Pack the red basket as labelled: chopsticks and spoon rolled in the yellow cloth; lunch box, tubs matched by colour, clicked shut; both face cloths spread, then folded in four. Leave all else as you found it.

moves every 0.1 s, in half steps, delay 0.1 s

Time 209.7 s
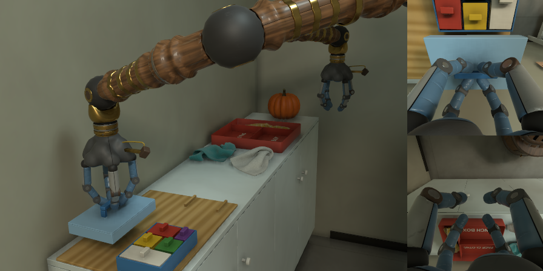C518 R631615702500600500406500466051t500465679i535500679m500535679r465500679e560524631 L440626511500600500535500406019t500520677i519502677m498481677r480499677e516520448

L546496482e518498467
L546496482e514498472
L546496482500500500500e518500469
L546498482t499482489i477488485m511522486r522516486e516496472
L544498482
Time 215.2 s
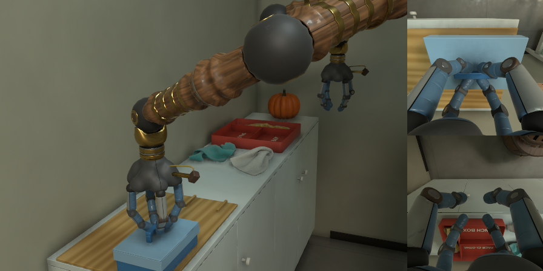C518 R631615702500600500406500466051t500465679i535500679m500535679r465500679e560524631 L467637498500600500534500406020t500520677i519501677m498481677r481499676e531524427

Lt498482489
L504498501t498482489
Lt498482489
L504500499t498482489
L504506499t498482489
L504510499t498482489
L504514499t498482489i477485485
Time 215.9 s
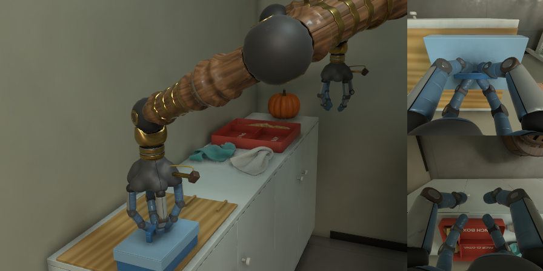C518 R631615702500600500406500466051t500465679i535500679m500535679r465500679e560524631 L467638498500600500534500406019t500520677i519501677m498481677r481498676e531525427

L504516499t498482489
L504518499t500484491i476499485m502524485r523502486
L504520499
hold
L504518499
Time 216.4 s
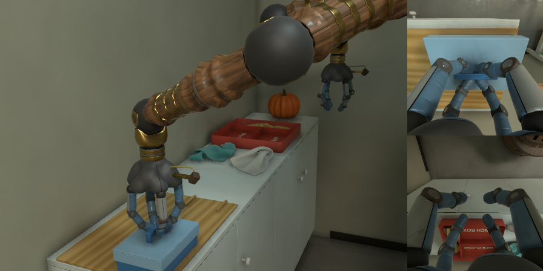C518 R631616702500600500406500466051t500465679i535500679m500535679r465500679e560524630 L467638498500600500535500406018t500519676i517503675m496482676r482496676e531525427

hold
L504518499
L504520499
hold
hold
L502520500
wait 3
L504518497
L502514498
L502510498
L502506498
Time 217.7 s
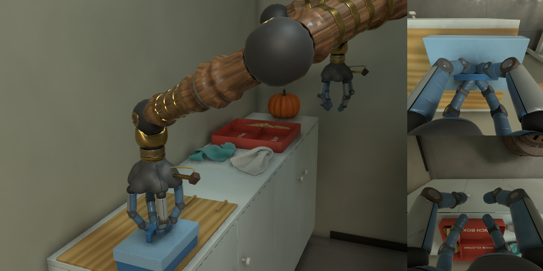C518 R631616702500600500406500466051t500465679i535500679m500535679r465500679e560524630 L467638498500600500535500406017t500519676i516504675m496482675r482496675e531526427

L502502498
L502498498
L502492498
L502484498
L502478498
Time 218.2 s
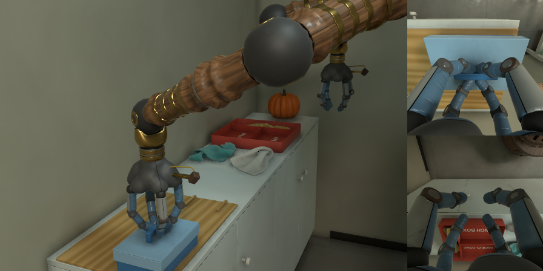C518 R631615702500600500406500466051t500465679i535500679m500535679r465500679e560524631 L467638498500600500535500406017t500519676i516505675m496482676r482495676e532525427

L502472502502500500500
L502470502
L502472502i479494486m502522486
L502478502
L502486502
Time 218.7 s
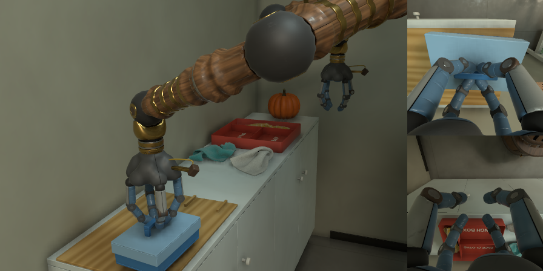C518 R631615702500600500406500466051t500465679i535500679m500535679r465500679e560524631 L467633498500600500535500406017t500519677i516505675m497483676r482495676e532523425

hold
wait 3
L504494501i479493486r522506486
hold
hold
L504492501
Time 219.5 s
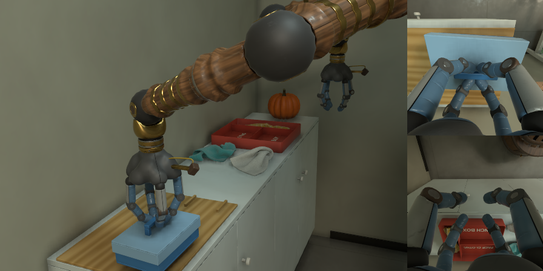C518 R631615702500600500406500466051t500465679i535500679m500535679r465500679e560524631 L467633498501600501535500406017t500519677i516505675m496483676r482495676e532523425

hold
hold
hold
hold
L505478505i478492486m501522486r522507486
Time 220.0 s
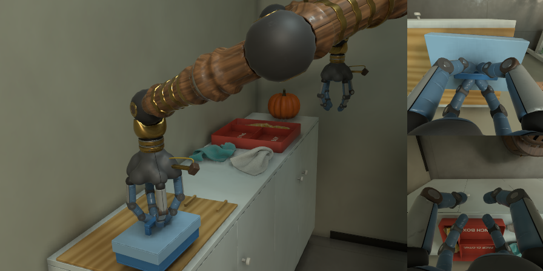C518 R631615702500600500406500466051t500465679i535500679m500535679r465500679e560524631 L468633498501600501535500406017t500519677i516505675m496483676r482495676e532523425

L506460513e489478506
L509444523e485470508
L515438536498500502500e483468510
L523446555e479482521
L532462572e472492532
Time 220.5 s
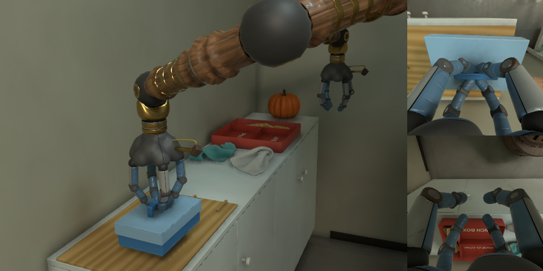C518 R631615702500600500406500466051t500465679i535500679m500535679r465500679e560524631 L470621506499600500535500406017t500519676i516504675m495483676r482495676e529516426

L535478580500498500500e467498541
L533484580e468506545
L535486580e468510549
L537488580e468508551
L537488580m504522487e469508553
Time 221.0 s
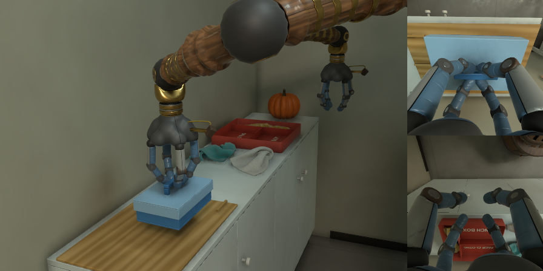C518 R631615702500600500406500466051t500465679i535500679m500535679r465500679e560524631 L479618528499600499536500407016t500519676i516504675m495483675r482495676e522517437

L537488582502498500500e469512556
L537490582e469510558
L539492580e470510562
L539492580e472514564
L541494579e474516566
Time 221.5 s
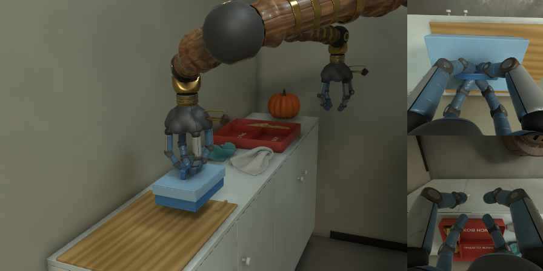C518 R631615702500600500406500466051t500465679i535500679m500535679r465500679e560524631 L489617550500600500537500407017t500519676i516504675m495483676r482495676e514520452

L540492577e477514568
L538492578e477512572
L539494580500498500500e479512573
L541494579e482514577
L541494579e484512577
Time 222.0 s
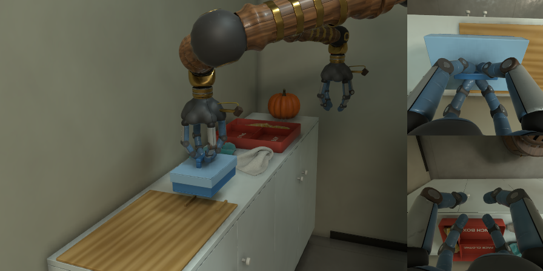C518 R631615702500600500406500466051t500465679i535500679m500535679r465500679e560524631 L499617571500600499537499407017t500519677i516504675m495483676r482495676e509523471

L539494580e486510576
L538492578502500500500e490512578
L538492578e492508580
L540494577e495508583
L540494577r523508486e498510581
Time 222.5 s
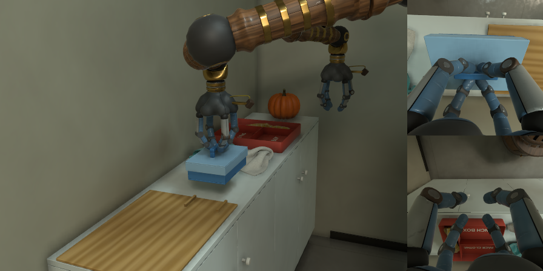C518 R631616702500600500406500466051t500465679i535500679m500535679r465500679e560524631 L509617593500600499538499407016t500519677i516504675m495483676r482495676e506525491

L538494578502498502500e502510580
L538494578e505508582
L538494578e507506586
L538494576e511506583
L538492576e515506583
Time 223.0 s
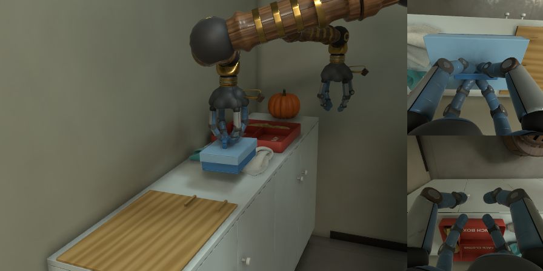C518 R631616703500600500406500466051t500465679i535500679m500535679r465500679e560524631 L519617615500600500538500408017t500519677i516504675m495483676r482496676e508527513

L538492576e517504583
L538492576e521506584
L538492578502498500500e525506583
L538494576e527500583
L538494576e531502581
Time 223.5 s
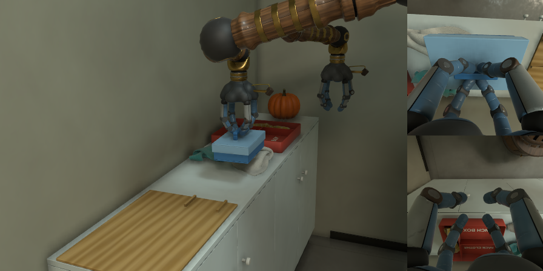C518 R631616703500600500406500466051t500465679i535500679m500535679r465500679e560524631 L530618637500600499539499408017t500519677i516504675m495483676r482496676e514528536

L538492576e535502582
L538492574e537496580
L538492574e541496579
L536492574e545496579
L535494566502498502500e546500573
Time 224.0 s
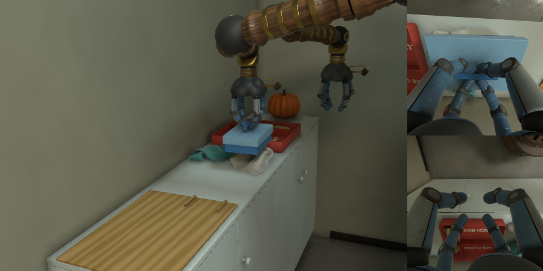C518 R631616703500600500406500466051t500465679i535500679m500535679r465500679e560524630 L540618658500600499539499408017t500519677i516504675m495483676r482496676e525528557

L529492555e540498559
L521492540e532498544
L514492526e525500533
L506492511e515502520
Le505500507
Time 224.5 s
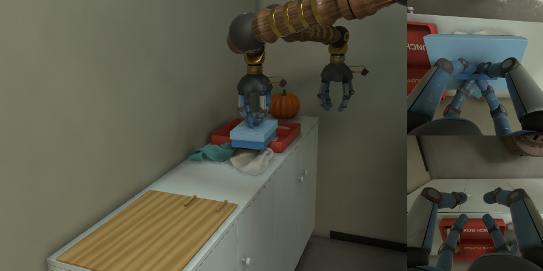C518 R631616703500600500406500466051t500465679i535500679m500535679r465500679e560524630 L545618669500600499540500408017t500519677i516504675m495483676r482496676e532528567

hold
hold
hold
L501494496500500500500
L501494494i478494485m505522486r524508484
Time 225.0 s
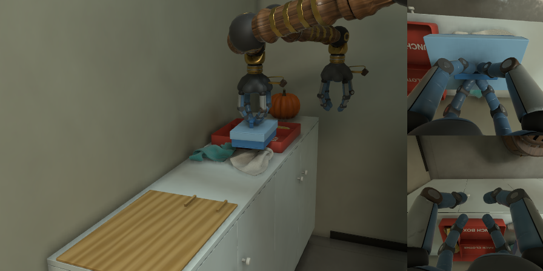C518 R631616703500600500406500466051t500465679i535500679m500535679r465500679e560524630 L545618669500600500540500408017t500519677i516504675m495483676r482496676e532528567

L501494492
hold
hold
hold
L502492498
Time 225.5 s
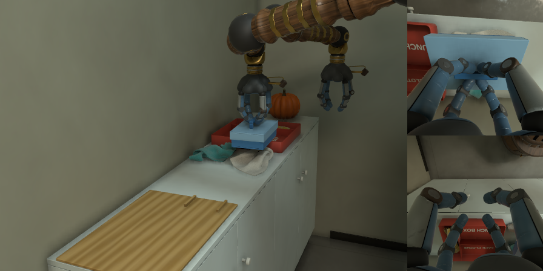C518 R631616703500600500406500466051t500465679i535500679m500535679r465500679e560524630 L545618668500600500540500408017t500519677i516504675m495483676r482496676e532528566

hold
hold
Le508518503
Le514540498
Le518548498
Le520548497
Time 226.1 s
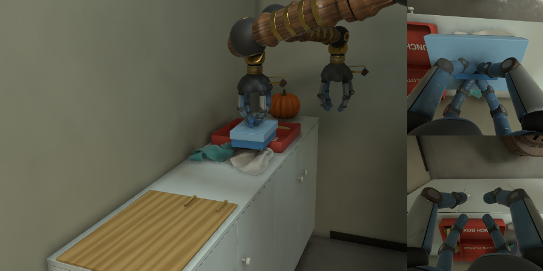C518 R631616703500600500406500466051t500465679i535500679m500535679r465500679e560524630 L545618668500600500540500408017t500519677i516504675m495483676r482496676e533535565

Le522546499
Le524544501
Le524540501
Le527540505
Le529538504
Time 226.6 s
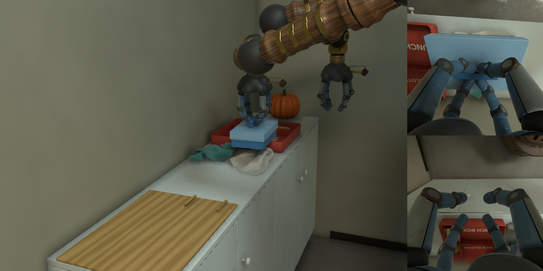C518 R631616703500600500406500466051t500465679i535500679m500535679r465500679e560524630 L545618668500600500540500408017t500519677i516504675m495483676r482496676e539547564

hold
hold
hold
hold
B500497500
